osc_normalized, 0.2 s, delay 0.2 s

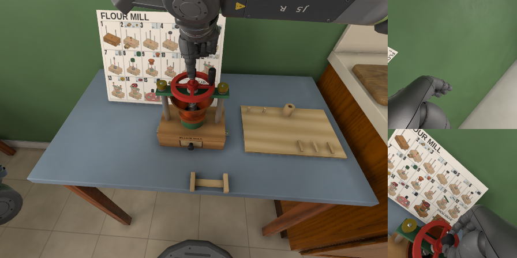R 505 35 1039, 1 -1 -100, 100 -1 1, 6, tips 17 32 124, 16 61 125, 7 45 62, -10 43 56, -22 42 51. L 309 441 1122, 0 0 100, -97 -26 0, 96, tips 15 11 123, 21 -104 125, 4 -105 125, -12 -105 122, -28 -103 103. Base. Head 4 45. Camera 132 7 1292, 62 4 -79, 6 -100 -1

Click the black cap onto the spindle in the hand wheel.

[-0.001, -0.001, -0.020, -0.006, -0.011, 0.001, 1.00, 0.000, 0.000, 0.000, 0.000, 0.000, 0.000, 0.000, 0.000, 0.000, 0.000, 0.000, 0.000, 0.000, 0.000, 0.000, 0.000, 0.000, 0.000, 0.000, 0.000, 0.000, -1.00, 0.000, 0.000, 0.000, 0.000, 0.000, 0.000, 0.000, 0.000, 0.000, 0.000, 0.000, 0.000, 0.000, 0.000, 0.000, 0.000, 0.000, 0.000, 0.000, 0.000]
